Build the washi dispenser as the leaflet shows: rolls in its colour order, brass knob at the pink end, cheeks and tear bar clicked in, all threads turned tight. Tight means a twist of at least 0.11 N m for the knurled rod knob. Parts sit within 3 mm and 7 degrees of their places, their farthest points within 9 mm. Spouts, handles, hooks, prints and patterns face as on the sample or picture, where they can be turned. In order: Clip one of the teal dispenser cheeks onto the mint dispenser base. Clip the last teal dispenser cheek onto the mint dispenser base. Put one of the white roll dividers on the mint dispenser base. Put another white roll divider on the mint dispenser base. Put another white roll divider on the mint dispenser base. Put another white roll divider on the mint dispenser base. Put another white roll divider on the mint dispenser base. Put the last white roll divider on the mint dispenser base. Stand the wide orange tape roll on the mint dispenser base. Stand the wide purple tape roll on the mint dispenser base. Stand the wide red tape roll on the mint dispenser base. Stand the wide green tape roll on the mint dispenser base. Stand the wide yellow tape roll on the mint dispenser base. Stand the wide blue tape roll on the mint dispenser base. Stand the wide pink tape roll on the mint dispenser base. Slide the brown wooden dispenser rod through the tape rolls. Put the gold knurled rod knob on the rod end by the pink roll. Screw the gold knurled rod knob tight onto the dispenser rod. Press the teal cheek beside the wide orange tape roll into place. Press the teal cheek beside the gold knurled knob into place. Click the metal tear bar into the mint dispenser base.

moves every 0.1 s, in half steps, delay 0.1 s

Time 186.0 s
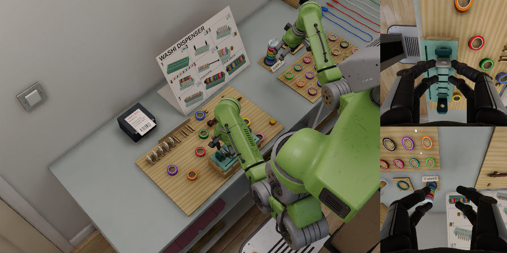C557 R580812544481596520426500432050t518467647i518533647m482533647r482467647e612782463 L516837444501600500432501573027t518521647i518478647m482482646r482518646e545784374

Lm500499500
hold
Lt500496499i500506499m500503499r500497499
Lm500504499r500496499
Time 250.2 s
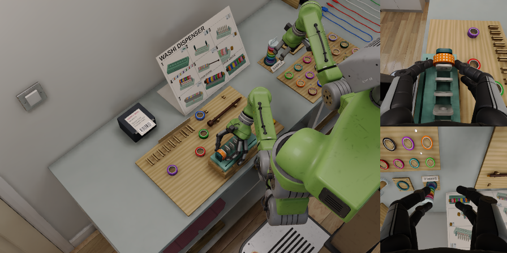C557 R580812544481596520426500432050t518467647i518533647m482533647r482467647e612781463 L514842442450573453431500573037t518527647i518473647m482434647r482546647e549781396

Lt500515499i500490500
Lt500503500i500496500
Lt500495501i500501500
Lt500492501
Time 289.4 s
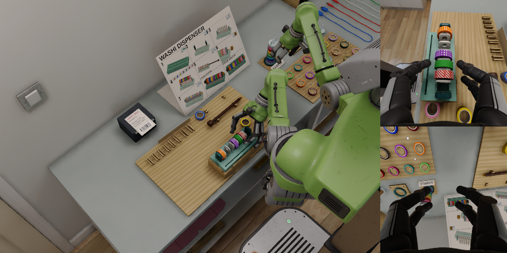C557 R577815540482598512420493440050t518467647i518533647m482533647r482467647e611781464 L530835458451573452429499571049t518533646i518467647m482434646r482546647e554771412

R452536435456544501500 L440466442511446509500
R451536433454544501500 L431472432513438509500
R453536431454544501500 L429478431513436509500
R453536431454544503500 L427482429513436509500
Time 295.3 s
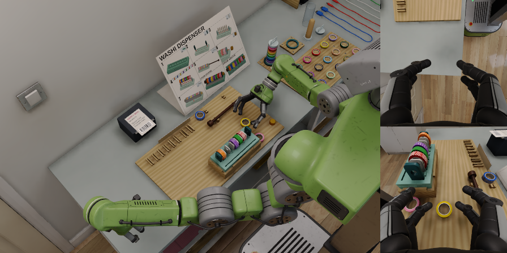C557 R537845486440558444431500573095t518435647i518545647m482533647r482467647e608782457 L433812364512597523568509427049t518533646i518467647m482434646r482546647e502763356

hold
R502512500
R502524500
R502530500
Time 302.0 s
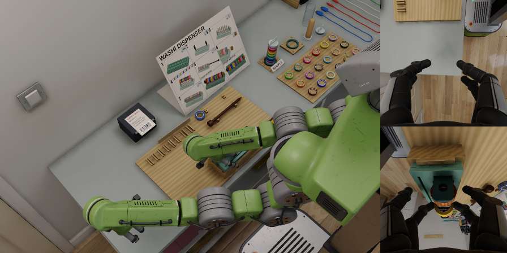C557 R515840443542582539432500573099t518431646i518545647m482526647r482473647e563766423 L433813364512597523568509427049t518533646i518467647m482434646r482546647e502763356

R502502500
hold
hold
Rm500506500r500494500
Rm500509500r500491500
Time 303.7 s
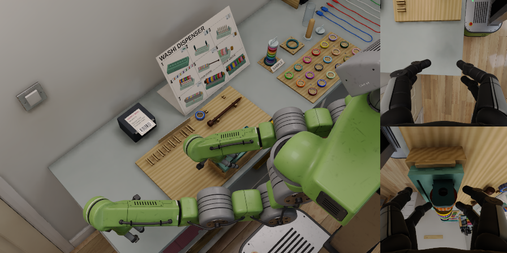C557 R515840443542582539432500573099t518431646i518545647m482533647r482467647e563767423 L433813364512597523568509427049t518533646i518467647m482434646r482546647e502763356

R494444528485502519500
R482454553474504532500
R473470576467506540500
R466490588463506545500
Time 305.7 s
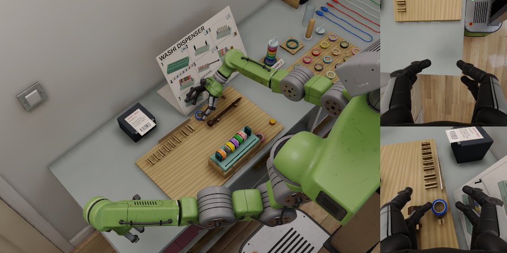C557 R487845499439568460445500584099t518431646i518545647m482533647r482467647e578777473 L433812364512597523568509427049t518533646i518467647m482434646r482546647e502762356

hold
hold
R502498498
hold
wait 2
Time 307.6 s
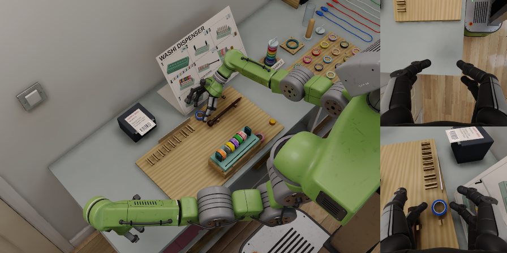C557 R487845499439568460445500584100t518420644i518535647m482520647r482456647e578777472 L433812364512597523568509427049t518533646i518467647m482434646r482546647e502762356

R504530498
R504530498
R502524502
R504520500
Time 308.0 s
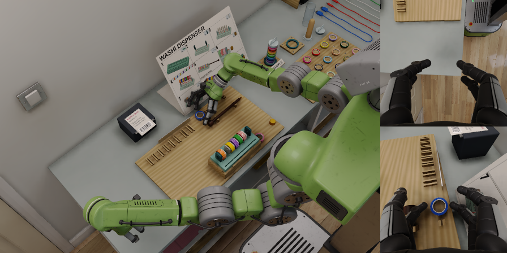C557 R487851499439568460445500584100t518419644i518535647m482520647r482456647e575774475 L433813364512597523568509427049t518533646i518467647m482434646r482546647e502762356

R504510498e483472513
hold
hold
hold
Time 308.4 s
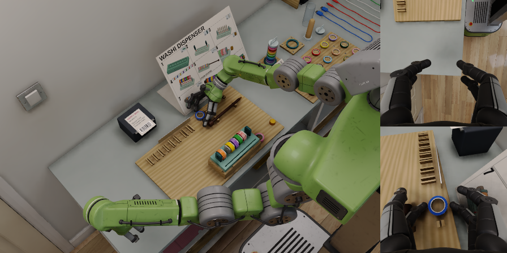C557 R487854499439568460445500584100t518419644i518535647m482520647r482456647e572769478 L433812364512597523568509427049t518533646i518467647m482434646r482546647e502762356

Rr500499500
hold
Rm500493500r500508500
hold
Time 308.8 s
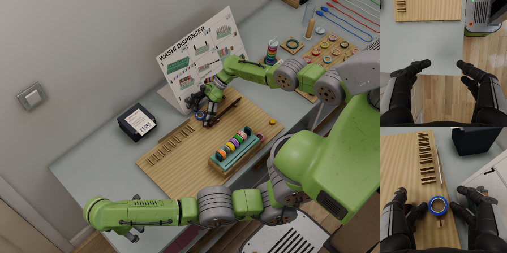C557 R487854499439568460445500584100t518419644i518535647m482520647r482456647e572770478 L433813364512597523568509427049t518533646i518467647m482434646r482546647e502762356

hold
Rm500495500r500505500
Rm500492499r500508499
Rm500490498r500511499
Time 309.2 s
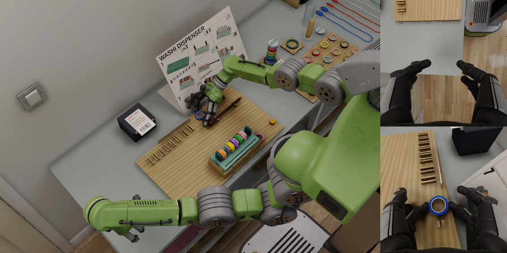C557 R487854499439568460445500584100t518419644i518535647m482516648r482461647e572770478 L433812364512597523568509427049t518533646i518467647m482434646r482546647e502762356

Rm500488496r500513498
Rr500513498
Rr500513498
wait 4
R506496498
hold
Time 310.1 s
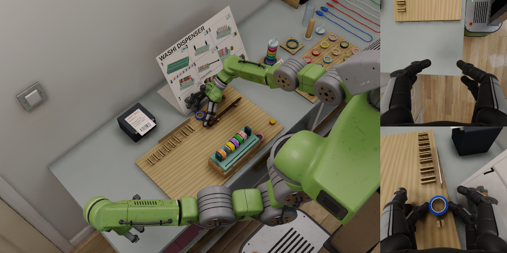C557 R487854499439568460445500584100t518419644i518535647m482515648r482462647e572770478 L433812364512597523568509427049t518533646i518467647m482434646r482546647e502762356

hold
hold
R504478498
R504460496e522520476
R507444489504500496500
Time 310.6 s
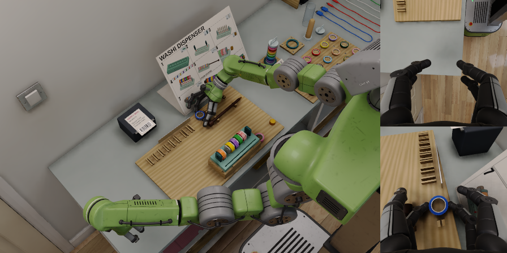C557 R487853499439568460445500584100t518419644i518535647m482515648r482462647e572769478 L433813364512597523568509427049t518533646i518467647m482434646r482546647e502762356

R513440479509498487500
R515436461520496475500e520514441 Le498504500
R518440443530494464500
R523448426535496456500
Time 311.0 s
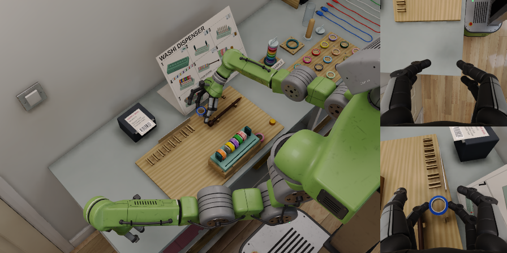C557 R489842495446576465444499583100t518419644i518535647m482515648r482462647e578774467 L434812364512597523568509427049t518533646i518467647m482434646r482546647e502762356

R525452420537496453500
R527458418537494451500
R528462416537494451500
R528466414539494451500
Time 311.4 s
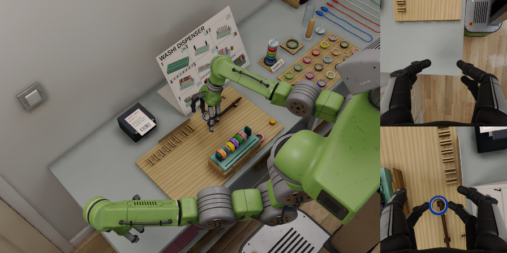C557 R494833480475596486441497581100t518419644i518535647m482515648r482462647e578771452 L433813364512597523568509427049t518533646i518467647m482434646r482546647e502762356

R530470414539494451500
R528474412539494451500e452472437
R530480408537494451500e446480436
R530490408537494451500e439482434
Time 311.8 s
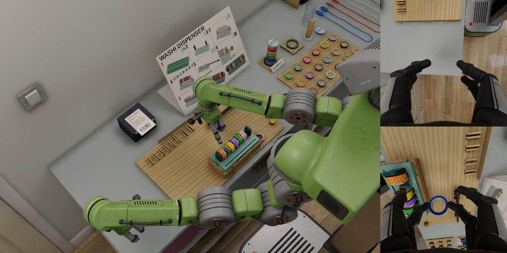C557 R501827463508599512437496577100t518419644i518535647m482515648r482462647e572765439 L433812364512597523568509427049t518533646i518467647m482434646r482546647e502762356

R528498412537494451500
R525514426535496456500
R520526443530496462500
R516530463522496472500
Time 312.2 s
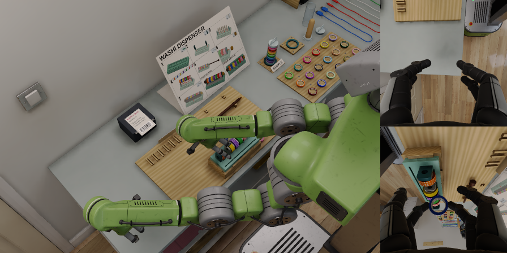C557 R507827446539585537433498574100t518419644i518535647m482515648r482462647e559760425 L433812364512597523568509427049t518533646i518467647m482434646r482546647e502762356

R510522477513498483500
R507512489505498492500
R506502498
hold
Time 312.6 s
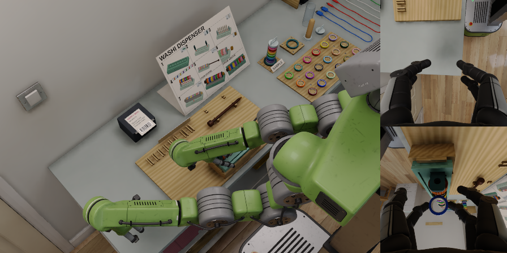C557 R509832441550573547432500573100t518419644i518535647m482515648r482462647e549757419 L433813364512597523568509427049t518533646i518467647m482434646r482546647e503763356

hold
hold
hold
hold
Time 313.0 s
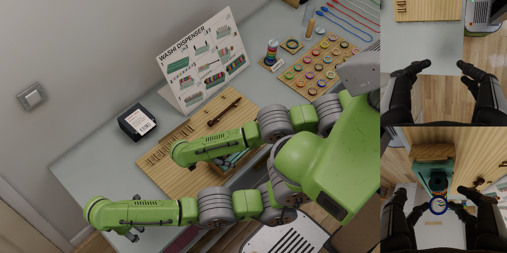C557 R509832441550573547431500573100t518419644i518535647m482515648r482462647e550757419 L433812364512597523568509427049t518533646i518467647m482434646r482546647e503762356

hold
hold
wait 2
R506498502
Re510542501
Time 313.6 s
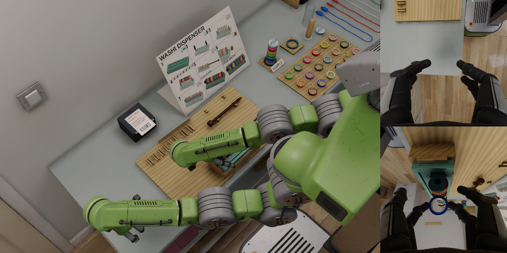C557 R509832441550573547431500573100t518419644i518535647m482515648r482462647e550757419 L433812364512597523568509427049t518533646i518467647m482434646r482546647e503762356

R504500502
hold
hold
hold
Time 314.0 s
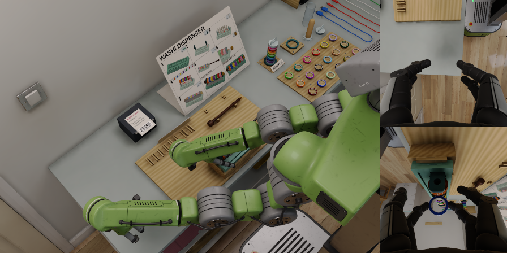C557 R509832441550573547431500573100t518419644i518535647m482515648r482462647e550757420 L433813364512597523568509427049t518533646i518467647m482434646r482546647e503762356

R502506500504500498500
R502514500506502496500
R504522500
R504524500
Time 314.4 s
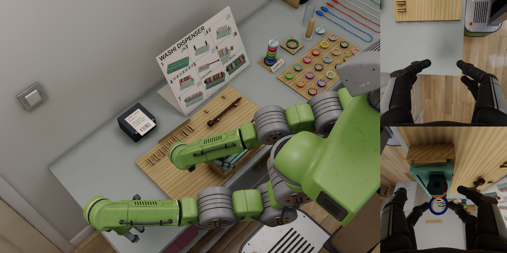C557 R508834441552571548432500573100t518419644i518535647m482515648r482462647e547758419 L433812364512597523568509427049t518533646i518467647m482434646r482546647e503762356

R506522502500498500500
R508514501e496498498
R508508501e496490498
hold
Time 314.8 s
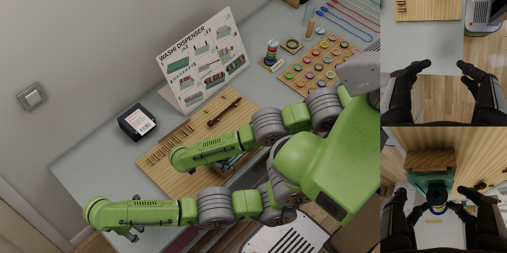C557 R509838441552571549431500573100t518419644i518535647m482515648r482462647e546760419 L433813364512597523568509427049t518533646i518467647m482434646r482546647e503763356

hold
L502498500
hold
hold
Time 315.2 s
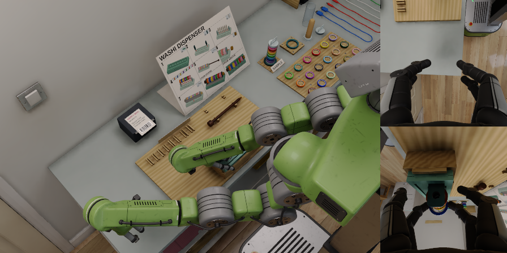C557 R509839442552571549431500573100t518419644i518535647m482515648r482462647e545759419 L433813364512597523568509427049t518533646i518467647m482434646r482546647e502763356

hold
hold
R508496499
hold
hold
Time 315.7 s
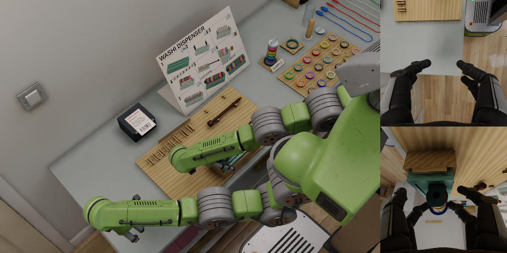C557 R509838441552571549431500573100t518419644i518535647m482515648r482462647e545759419 L433813364512597523568509427049t518533646i518467647m482434646r482546647e502763356

R508498501
hold
hold
R506500500 L504502500
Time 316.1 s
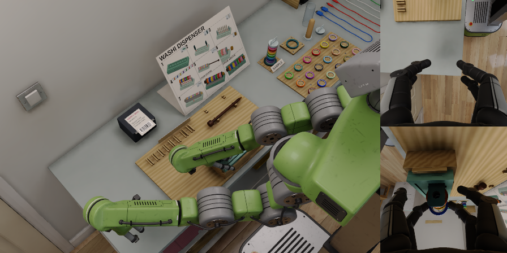C557 R509838442551571549431500573100t518419644i518535647m482515648r482462647e545758419 L433813364512597523568509427049t518533646i518467647m482434646r482546647e502763356

R506510500e500510500 L504510500e496514500
R506518500e498516500 L504518500e496522500
R506516502e498514500 L504516500
Re500508500
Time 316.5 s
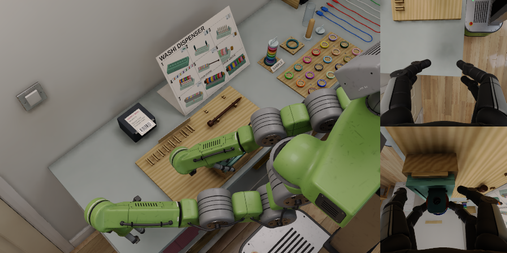C557 R509842441552571549431500573100t518419644i518535647m482515648r482462647e545760419 L433816364512597523568509427049t518533646i518467647m482434646r482546647e503765356

hold
hold
hold
hold
Rm500506500r500492500
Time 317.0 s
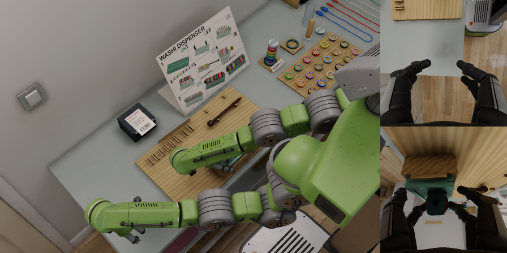C557 R509842442551571549431500573100t518419644i518535647m482515648r482462647e545761419 L433816364512597523568509427049t518533646i518467647m482434646r482546647e503766356

Rm500507500r500488500 L502498500
Rm500507500r500486500
Rm500503500r500495500
Rm500499499r500503500
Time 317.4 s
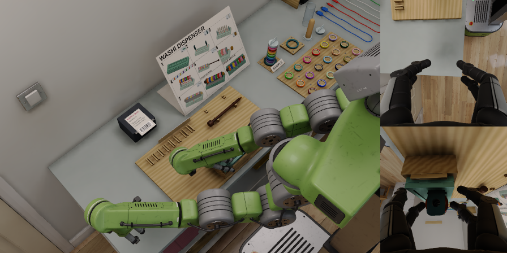C557 R509842442552571549431500573100t518419644i518535647m482522648r482450647e545761419 L433816364512597523568509427049t518533646i518467647m482434646r482546647e502766356

Rr500506500
Rm500498499
hold
hold
R506492500e500496500 L504494500
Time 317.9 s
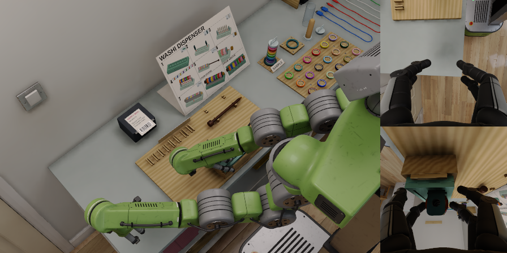C557 R509842442552571549431500573100t518419644i518535647m482520647r482455647e545761419 L433816364512597523568509427049t518533646i518467647m482434646r482546647e502766356

R506480500e502484500 L504482500e496484500
R506468500e502472500 L504470500e496472500
R508468499e502472500 L504468500e496470500
R508480501e502484500 L504480500e496480500
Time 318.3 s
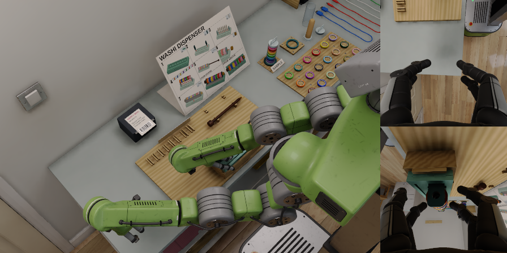C557 R509838441551571549431500573100t518419644i518535647m482520647r482455647e545757419 L433812364512597523568509427049t518533646i518467647m482434646r482546647e503763356

Re502496500
hold
hold
hold
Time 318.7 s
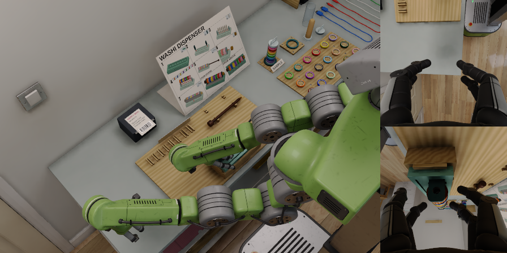C557 R509836442551571549431500573100t518419644i518535647m482520647r482455647e545755419 L433811364512597523568509427049t518533646i518467647m482434646r482546647e502761356

R508484503 L504496500
R513470507
R511462517496500506500
R504462534487502517500
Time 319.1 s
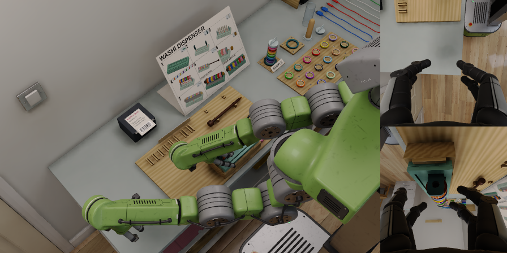C557 R509833443551571549431500573100t518419644i518535647m482520647r482455647e543749419 L433810364512597523568509427049t518533646i518467647m482434646r482546647e503760356

R504462552480502525500
R497458572469502540500
R500468586461502551500
R522474587460500561500
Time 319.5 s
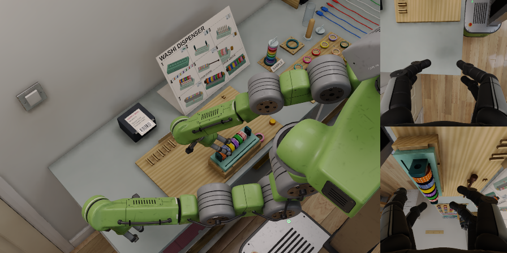C557 R506826453544583535435503576100t518419644i518535647m482520647r482455647e540729428 L433810363512597523568509427049t518533646i518467647m482434646r482546647e503756356

R550474585461498573500
R585478574462498587500e524498619 Le492556499
R614484556467498602500e537514630
R637486535478502618500e555530637
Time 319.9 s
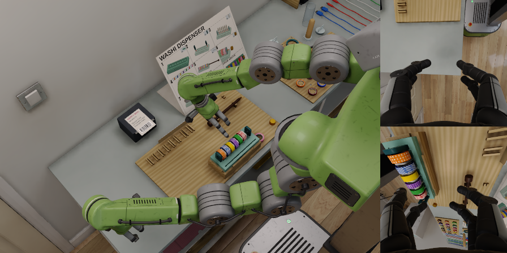C557 R508827472536593498443524578100t518419644i518535647m482520647r482455647e543722450 L433811364512597523568509427049t518533646i518467647m482434646r482546647e503758356

R655492512493510631500e580550639
R672500490500522642500e614578651
R676502468520538643500e641606635
R662500437547556625500e646622590
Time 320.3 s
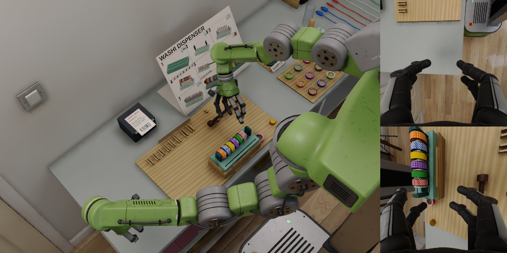C557 R523835481505581441434546559100t518419644i518535647m482520647r482455647e560729478 L433811364512597523568509427049t518533646i518467647m482434646r482546647e503761356

R651502416559572600500e650634552
R634500403562580580500e648638522
R615498396561580548500e624624496
R578478415566572522500e587592486
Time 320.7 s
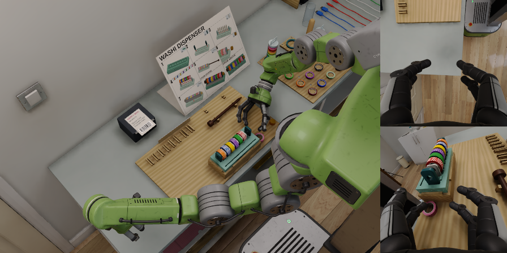C557 R540845479455547424423522560100t518419644i518535647m482520647r482455647e587750490 L434810364512597523568509427049t518533646i518467647m482434646r482546647e502761356

R568480411558564498500e561576480
R536456445563554482500e530542492
Re523540490
R529452450562550472500e516530495
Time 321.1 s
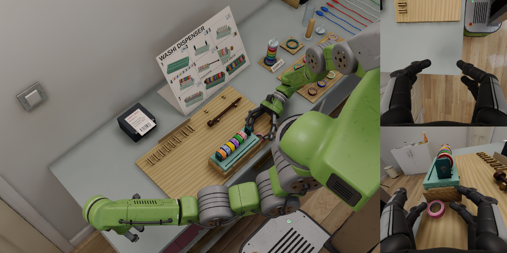C557 R547850473438533429428512568099t518419644i518535647m482520647r482456647e598760487 L433810364512597523568509427049t518533646i518467647m482434646r482546647e502760356

Re516530495
Re516532495
Re518532495
Re518532495
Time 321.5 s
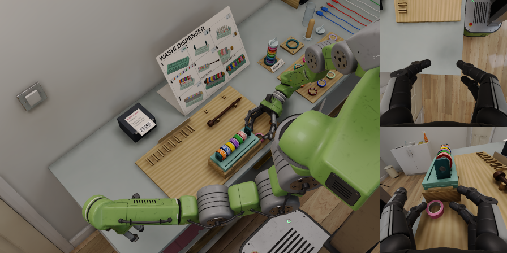C557 R547850473439533428428512568099t518419644i518535647m482520647r482455647e598759488 L433810364512597523568509427049t518533646i518467647m482434646r482546647e502760356

R502498500500500500500
hold
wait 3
R502494504500498500500
R501488510498498498500
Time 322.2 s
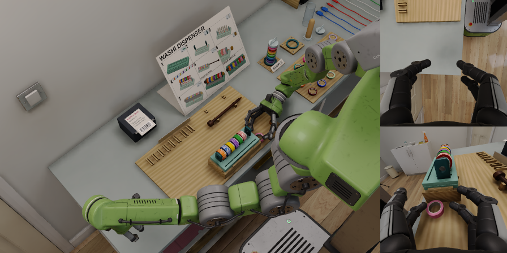C557 R547850473439533428428513568099t518419644i518535647m482520647r482455647e598759488 L433810364512597523568509427049t518533646i518467647m482434646r482546647e502760356

R499480518496496496500
R500474526496492496500
R500464534494490494500
R500456536491490493500
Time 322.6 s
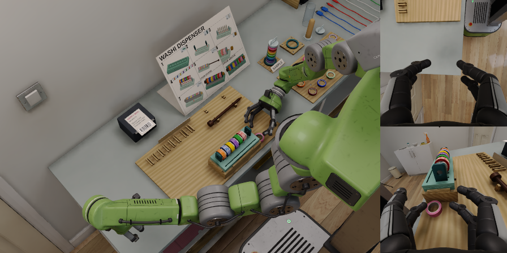C557 R546847477442533426426515565099t518419644i518535647m482520647r482455647e598759488 L433810364512597523568509427049t518533646i518467647m482434646r482546647e502760356

R503446538491488493500
R505438538491488493500
R506432536491488491500
R508428532489486493500
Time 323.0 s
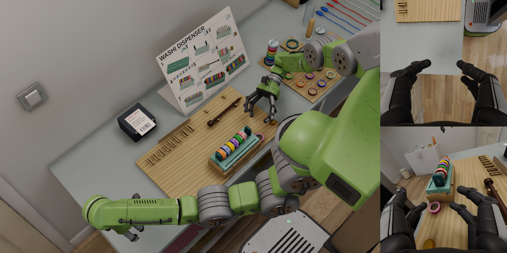C557 R547837485450532420422523558099t518419644i518535647m482520647r482455647e597756491 L433810364512597523568509427049t518533646i518467647m482434646r482546647e502760356

R508426530489486493500
R510432523491488493500
R509436519492490495500
R509446515494492494500
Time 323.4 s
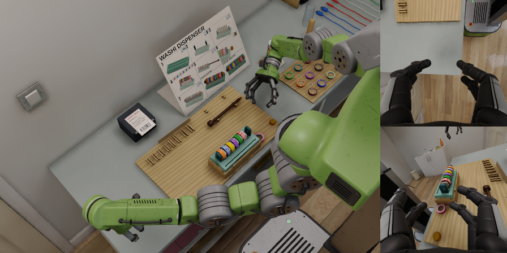C557 R548823492459530414419532549099t518419644i518535647m482520647r482455647e595750495 L433810364512597523568509427049t518533646i518467647m482434646r482546647e502760356

R509460509496494496500
R506470506496496498500
hold
hold
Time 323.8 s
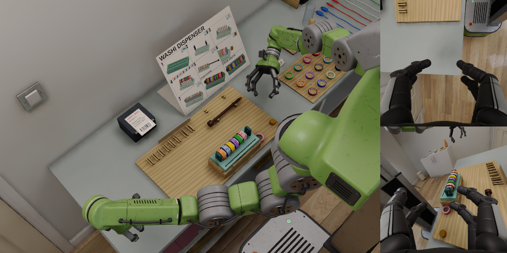C557 R549814495464528411418536545099t518419644i518535647m482520647r482455647e594746497 L433810364512597523568509427049t518533646i518467647m482434646r482546647e502760356

hold
hold
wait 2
R502500494
R499500492
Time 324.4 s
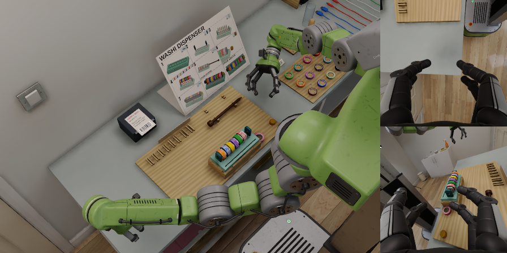C557 R549814495464527411418536544099t518419644i518535647m482520647r482455647e594746497 L433810364512597523568509427049t518533646i518467647m482434646r482546647e502760356

hold
R502498496
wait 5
Re503518488
Re507528482
Re510536475
Re510538473
Re510540473
Re510540473
Re510540473
Re510540473
L502494500
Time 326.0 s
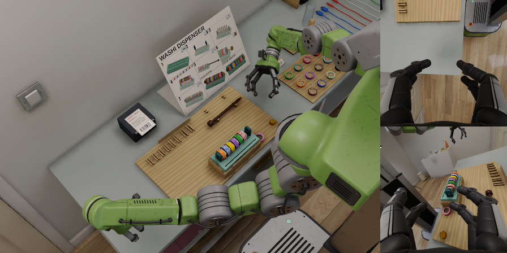C557 R549814494464527411418536544099t518419644i518535647m482520647r482455647e594746496 L433810364512597523568509427049t518533646i518467647m482434646r482546647e502760356

hold
R504504498e495496508 L502500500
R498514502506502502500e497500508
R491522511514504505500
